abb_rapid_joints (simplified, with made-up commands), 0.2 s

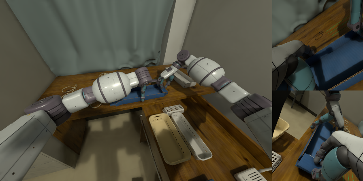R joints 90 47 -48 75 103 -92 -73, 776 -321 162, 0 3 -100, -10 99 3, 16, tips 22 39 152, 30 73 152, 6 77 153. L joints 99 16 -77 98 34 -93 79, 755 -121 133, 0 -1 -100, -100 -8 0, 119, tips 21 16 150, 30 -138 149, 6 -136 152. Torso joints 409. Base. Head -9 40. Camera 224 -10 611, 76 -11 -64, -15 -99 0
T_ROB_R: MoveAbsJ [89.7,47.2,-48.4,74.8,103.5,-91.9,-73.1], v10, fine, tool0;
T_ROB_R: g_MoveTo 15.6;
T_ROB_R: Set_thumb [21.6,39.3,152.1];
T_ROB_R: Set_index [29.8,73.5,152.1];
T_ROB_R: Set_middle [5.9,77.2,152.8];
T_ROB_L: MoveAbsJ [98.7,16.2,-77.0,98.4,34.4,-93.2,79.0], v10, fine, tool0;
T_ROB_L: g_MoveTo 119.0;
T_ROB_L: Set_thumb [21.3,16.5,149.9];
T_ROB_L: Set_index [30.2,-138.3,148.8];
T_ROB_L: Set_middle [6.2,-135.9,152.0];
Set_torso [409.0];
Set_base [0.0,0.0,0.0];
Set_head [-8.5,40.0];

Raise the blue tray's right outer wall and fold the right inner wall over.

T_ROB_R: MoveAbsJ [88.8,46.9,-49.3,74.0,101.8,-90.9,-74.5], v80, fine, tool0;
T_ROB_R: g_MoveTo 22.5;
T_ROB_R: Set_thumb [21.8,39.1,152.1];
T_ROB_R: Set_index [30.3,84.3,156.3];
T_ROB_R: Set_middle [5.9,79.4,154.8];
T_ROB_L: MoveAbsJ [98.9,15.8,-77.0,97.6,34.6,-93.0,78.7], v20, fine, tool0;
T_ROB_L: Set_thumb [21.6,17.9,148.8];
T_ROB_L: Set_index [29.8,-133.0,151.5];
T_ROB_L: Set_middle [6.1,-134.7,152.1];
Set_torso [407.7];
